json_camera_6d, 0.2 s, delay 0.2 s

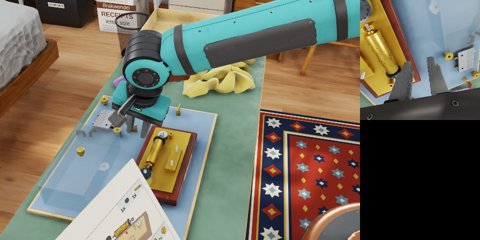R -97 22 840, -18 58 80, -93 -35 5, 23. Camera 662, 2 -76 -65
{"arm": {"position": [-0.097, 0.022, 0.840], "rotation": [-0.308, 0.736, -0.603, -0.934, -0.354, 0.045], "gripper": 0.023}}

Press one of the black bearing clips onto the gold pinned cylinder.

{"arm": {"position": [-0.185, -0.012, 0.882], "rotation": [-0.355, 0.642, -0.679, -0.933, -0.292, 0.211], "gripper": 0.023}}
